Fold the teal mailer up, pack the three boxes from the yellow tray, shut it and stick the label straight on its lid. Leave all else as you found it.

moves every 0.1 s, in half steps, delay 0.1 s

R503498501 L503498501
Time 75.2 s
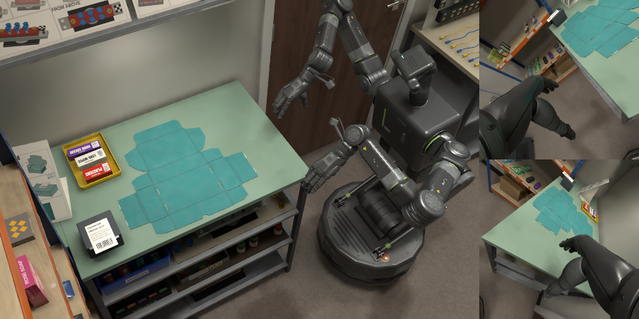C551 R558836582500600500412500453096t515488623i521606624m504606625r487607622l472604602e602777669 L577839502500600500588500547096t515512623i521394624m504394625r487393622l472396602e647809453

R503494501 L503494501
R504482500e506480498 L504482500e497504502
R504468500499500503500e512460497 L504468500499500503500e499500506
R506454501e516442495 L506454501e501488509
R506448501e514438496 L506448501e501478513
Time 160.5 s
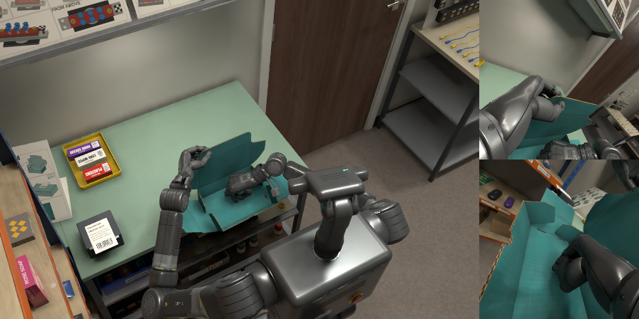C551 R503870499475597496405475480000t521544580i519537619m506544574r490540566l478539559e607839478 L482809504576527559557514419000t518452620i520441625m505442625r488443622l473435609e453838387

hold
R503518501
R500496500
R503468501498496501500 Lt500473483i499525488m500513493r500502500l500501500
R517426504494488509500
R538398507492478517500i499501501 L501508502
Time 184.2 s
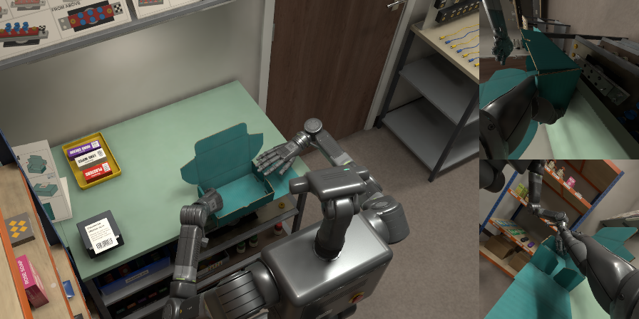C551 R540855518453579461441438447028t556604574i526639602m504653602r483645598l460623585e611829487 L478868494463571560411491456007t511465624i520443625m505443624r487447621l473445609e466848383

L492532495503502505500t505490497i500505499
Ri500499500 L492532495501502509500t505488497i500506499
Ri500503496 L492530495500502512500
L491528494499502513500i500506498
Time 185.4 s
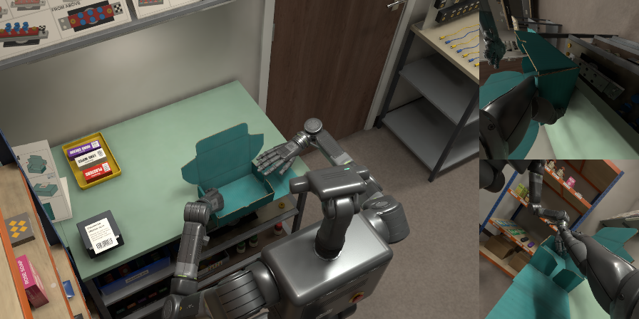C551 R540855518453579461441438447029t556604574i526641601m504653602r483645598l460623585e611829487 L478868494458570558411482458006t512464624i520442625m505443624r487447621l473445609e466847385

Ri500499500 L488530493502500506500t504490497i501506498
Ri501502497 L488528496506500506500t503491497
Ri500499500 L488528496509500506500t503492498
Ri501505494 L487530499510500505500i500505499
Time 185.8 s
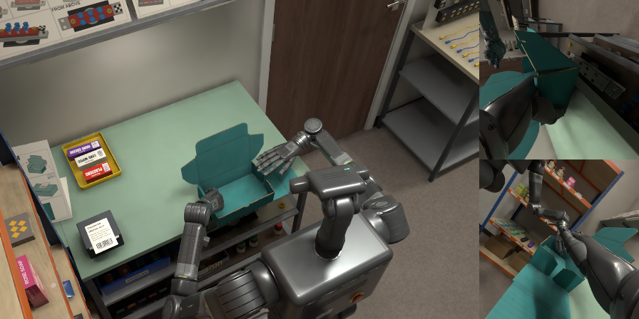C551 R540855518453579461441438447028t556604574i526639602m504653602r483645598l460623585e611829487 L478868495458568560411482457007t513464624i521443625m505443624r487447621l473445609e466848384

L487530499513500506500
L486528500515500505500t502492498
L485528503513500506500
Ri500499500
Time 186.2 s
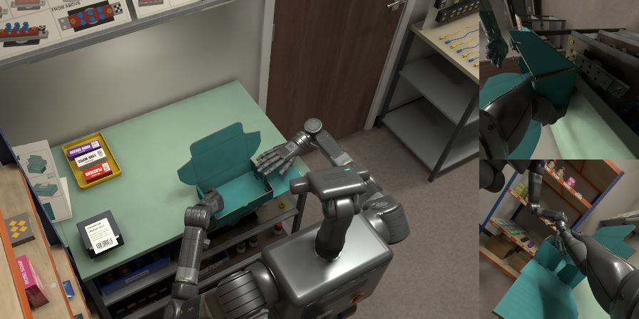C551 R540855518453579461442439447029t556604574i527641600m504653602r483645598l460623585e611829487 L477868495457565563412485456007t514465624i521443625m505443624r487447621l473445609e467849382

L489532502509502506500
L489532502i500504499
Ri500505494
hold
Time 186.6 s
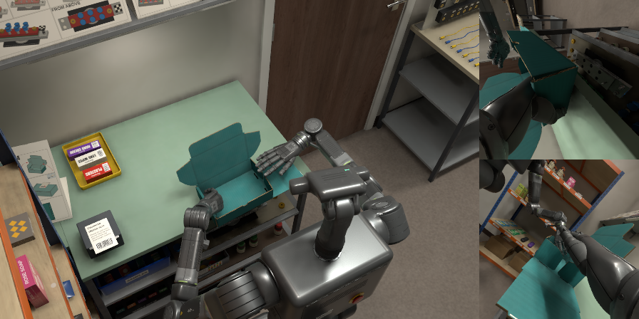C551 R540855518453579461441438447027t556604574i526638603m504653602r483645598l460623585e611829487 L477868495458564564411485456007t515465624i521443625m505443624r487447621l473445609e466849382

Lm499499501
hold
Ri500499500
hold
hold
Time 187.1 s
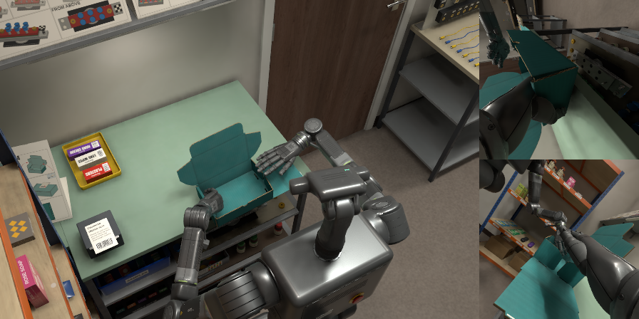C551 R540855518453579461441439447028t556604574i526640602m504653602r483645598l460623585e611829487 L477868495458564564411485456008t515465624i521443625m504442625r487447621l473445609e466849382

Ri501505494 L493518500503500501500
L497506499498500497500
R497500502 L502492499497498492500
L505480497497498492500
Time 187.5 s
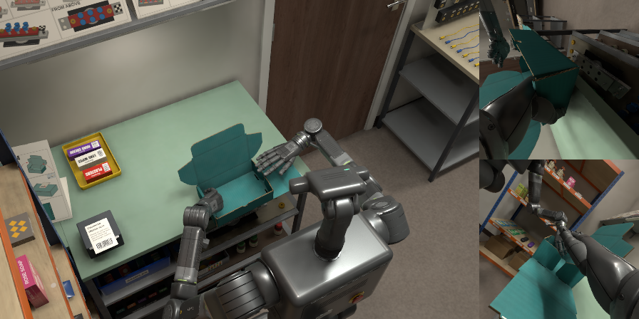C551 R540855518453579461441438447028t556604574i526640601m504653602r483645598l460623585e611829487 L477868495459567561411486456007t514465624i521443626m504442625r487447621l473445609e466848383

L507480496498500494500t502493498
Ri500499500 L505486497t502495499i500503499r501501500
Ri500503496 L502494496
hold
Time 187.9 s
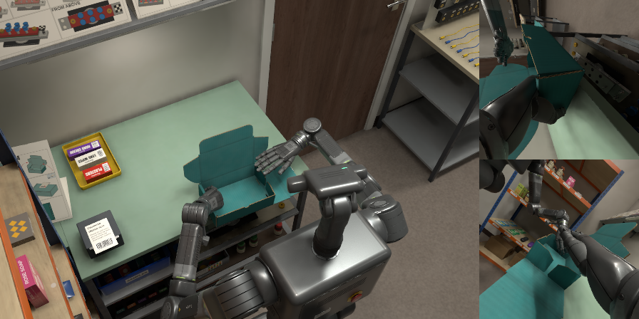C551 R539855518453579460441439447028t556604574i526639602m504653602r483645598l460623585e611829487 L478866495461570560411488456007t514465624i521443626m504442625r487445622l473445609e465848384

hold
Lr500502499
hold
Ri500499500 L500498496
Ri501503497 Lt502495499
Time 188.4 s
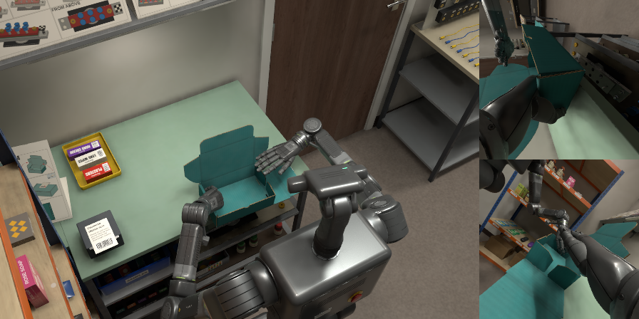C551 R539855518453579460441438447029t556604574i526641600m504653602r483645598l460623585e611829487 L478866495461569560411488456007t514465624i521443626m504442625r488446622l473445609e465848384

Ri500499500
Ri501504495
hold
Lt502495498
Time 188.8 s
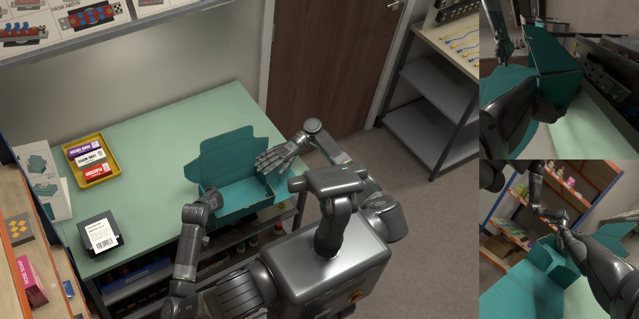C551 R540855518453579460441439447028t556604574i526640602m504653602r483645598l460623585e611829487 L478866494461569560411488456008t515465625i521443626m504442625r488446622l473445609e465848383

L501500497t503487496i500506498m501502499r500502499
L501504497t504477491i499511496m501504498r500503499
Ri500503496 L501510497t505468484i499517492m501507496r501505498
L499512498t505465482i498520491m500508496r501506497
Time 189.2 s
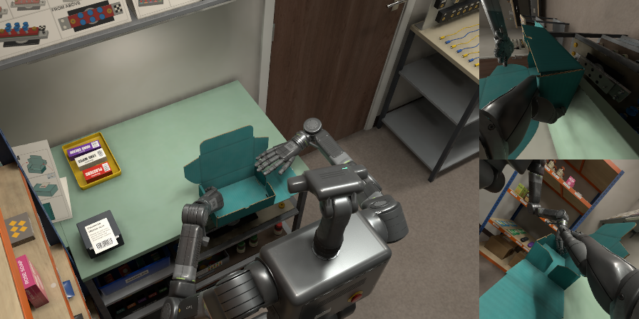C551 R540855518453579460441439447028t556604574i527640601m504653602r483645598l460623585e611829487 L478867494461569560411488456004t515462624i521443626m505443624r487445622l473445609e466848383

L501508497t506463479i498522489m500508496r501507497
L501504497502500499500t504469484i498519491m500506497r501505498
L501502497t504470485i497518492m500505498
Lt504466482i495520491m500506497r501505498
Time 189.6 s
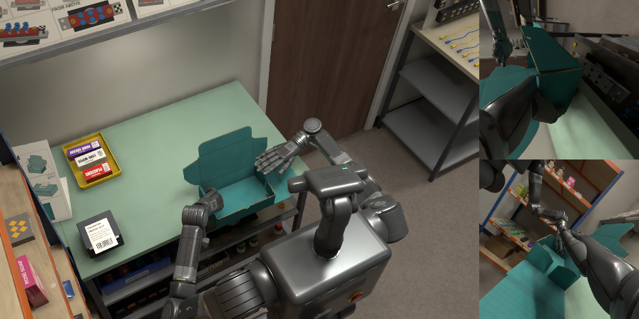C551 R540855518453579460441438447028t556604574i526640601m504653602r483645598l460623585e611829487 L478867495461569561411489456004t518463624i527444625m504445623r488446621l473445609e466848383

Lt503462478i493521489m500506497r500506497
Lt504461477i495523489m501507497
Rt502496504i497494506m500492508r500499502 Li495523488
Rt500485510i491464523m499456524r500479516l500492507
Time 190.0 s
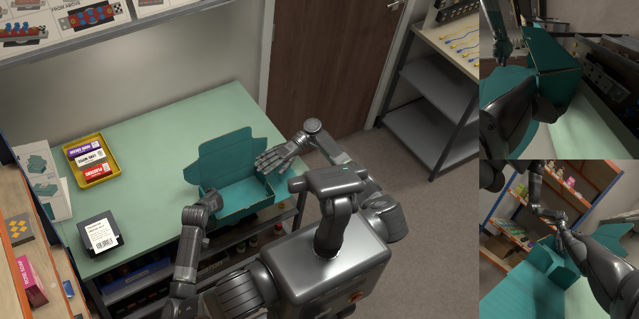C551 R539855518453579460441439447028t556603575i526639602m504652603r483645598l460623585e611829487 L478867494461569561411489456003t516462624i521443625m504444624r487446621l473445609e466848383

Rt493471513i491430527m500409510r504427519l505460519
Rt480460509i495422516m502403472r507400485l514425502
Rt468454496i499443501m503435450r507420455l517427470
Rt474466494r504464453l507454460
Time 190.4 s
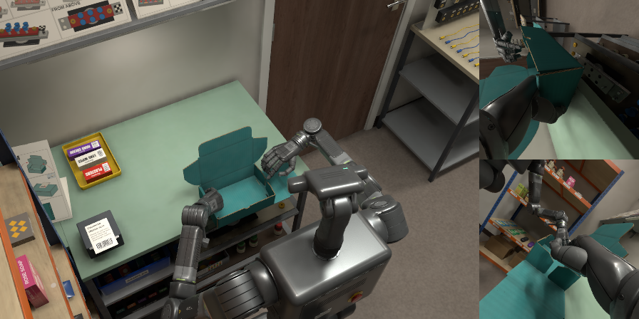C551 R539855518453579460441439447000t538565587i517559628m505547591r489546593l472551591e611829487 L478867494461569561411489456003t516462624i522443625m505444624r487446621l473445609e466848383

Rt485483496l504487472
Rt494495499i500497499m500499496r500498492l504499492
R502498499500502500500t499498499i500497499r500500495l502500495
R506498501496514498500t498498499r500501496l501501496e530508491 L501506497
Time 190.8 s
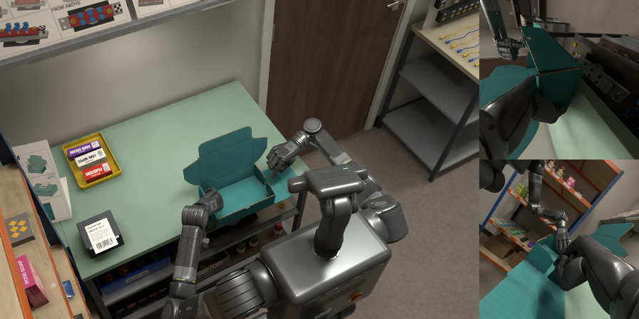C551 R540855518453579461441438447000t523546582i517549625m506544575r490539568l478538563e611829487 L478867494461569561411489456003t516462624i522443625m505444624r487446621l473445609e466848383

R511498502495528496500t498498498l500501497 L501508497t504462478r502507497
R517496504493538493500
R517496504491542494500 L501510497
R517496504491542494500
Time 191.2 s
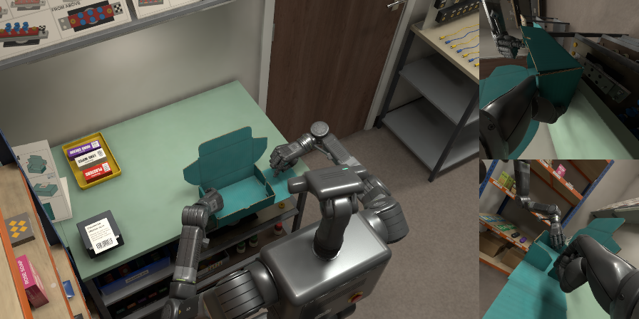C551 R542855520448579468429439464000t521544580i517548624m506544575r490540566l478539560e621833482 L478867494461569561411489456003t516462624i522443625m505444624r488446621l473445609e466848383

R515498505492542495500
R515496505494542494500
R515496505492540495500
R515496505491540494500 L499512498
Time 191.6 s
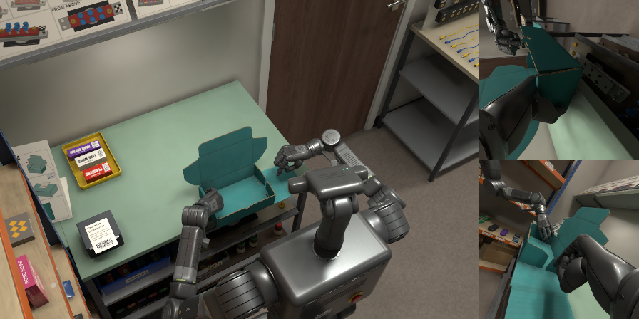C551 R545855521444580479420441488000t521544580i517548624m506544575r490540566l478539560e633837474 L478868494461569561411489456003t516462624i522443625m505444624r488446621l473445609e466848383

R515498505491540494500
R512498504493542493500
R513498506494542494500e552494467
R513496506494540494500
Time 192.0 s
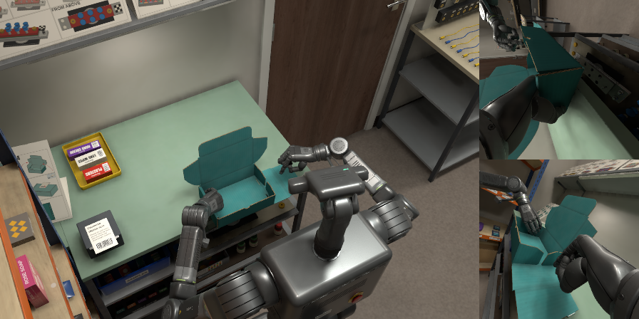C551 R548854522443582490418444514000t521544580i517548624m506544575r490540566l478539560e642837467 L478868494461569561411489456003t516462624i522443625m505444624r488446621l473445609e466848383

R513498506492540495500
R512498504491540494500
R510498505491542494500
R510496505493540493500
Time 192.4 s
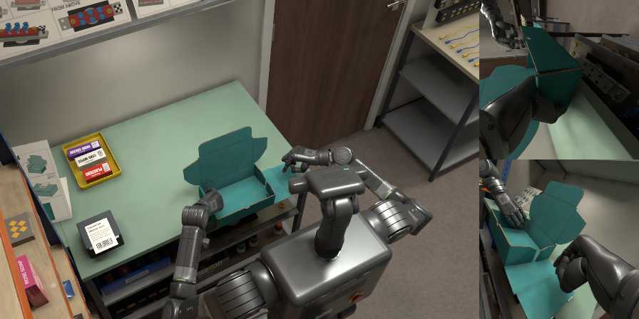C551 R551854524445584501423449538000t521544580i517548624m506544575r490540566l478539560e651834462 L478868494461569561411489456003t516462624i522443625m505444624r488446621l473445609e466848383

R510498505493540493500
R510496505492540495500
R510496505492540495500
R510498505492540495500
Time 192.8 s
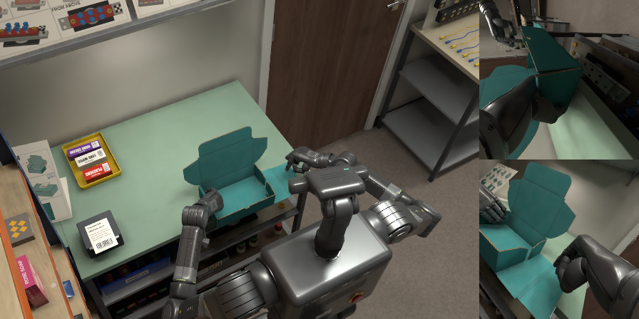C551 R553854525449586511434454559000t521544580i517548624m506544575r490540566l478539560e654834458 L478868494461569561411489456003t516462624i522443625m505444624r488446621l473445609e466848383

R513500506491540497500
R519506504484534505500
R526512500479528516500
R531516497476524522500
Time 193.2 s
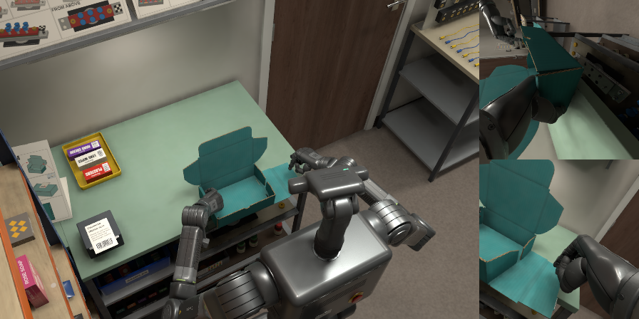C551 R557855526449585514451459577000t521544580i517548624m506544575r490540566l478539560e650842450 L478868494461569561411489456003t516462624i522443625m505444624r488446621l473445609e466848383

R530518495476524525500
R530518495476524525500
R530518495476524525500 Lt503462478m500506497r500507496
R530518495476522525500
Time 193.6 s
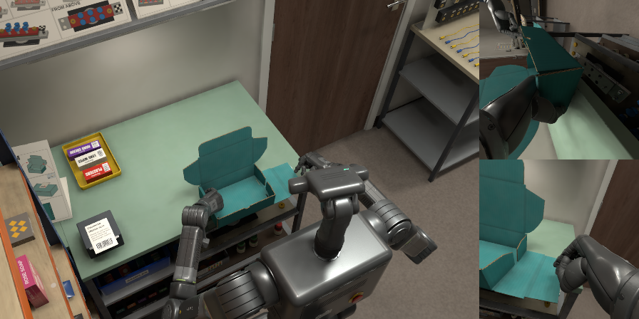C551 R563858524437577510471465589000t521544580i517548624m506544575r490540566l478539560e650845440 L478868494461569561411489456003t516462624i522443625m505444624r488446621l473445609e466848383

R530518495476522525500
R529518493476522525500
R529518493476524525500 L499512498
R529518493476524525500
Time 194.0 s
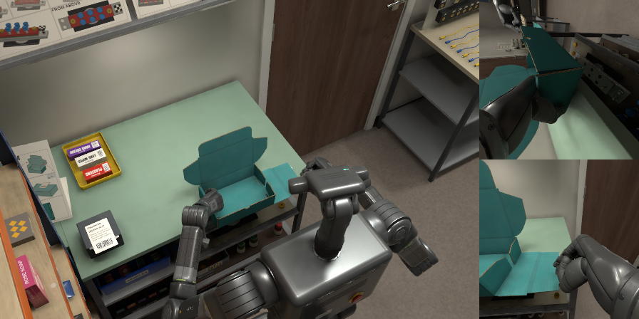C551 R569861523426567508490477597000t521544580i517548624m506544575r490540566l478539560e649848431 L478868494461569561411489456003t515462624i522443625m504444624r487446620l473445609e466848383

R529522493476522525500
R530538491476522525500
R527556487476522522500
R516574485480518520500
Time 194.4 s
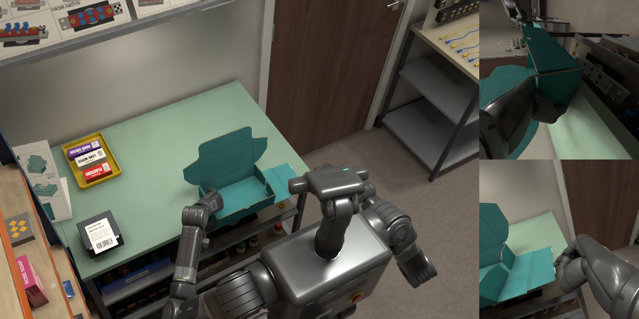C551 R574867521417555511508493599000t521544580i517548624m506544575r490540566l478539560e647849421 L478868494461569561411489456003t515462624i522443625m504444624r487446620l473445609e466848383

R499578484485514514500
R469556482 L500514500
R447520480497504502500
R450470485
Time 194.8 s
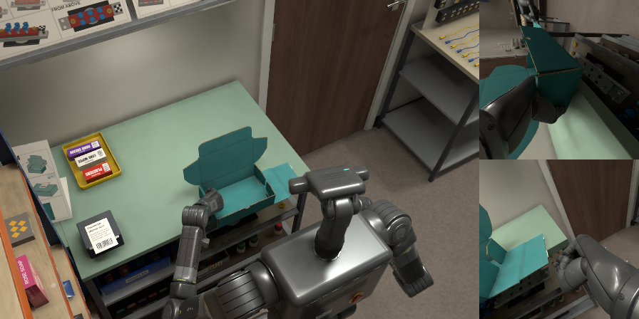C551 R570878517414550512514500599000t521544580i517548624m506544575r490540566l478539560e640852416 L478868494461569561411489456003t515462624i522444625m504444624r487446620l473445609e466848383

R465436489
R473418491
R466418491
R455420489e472512511
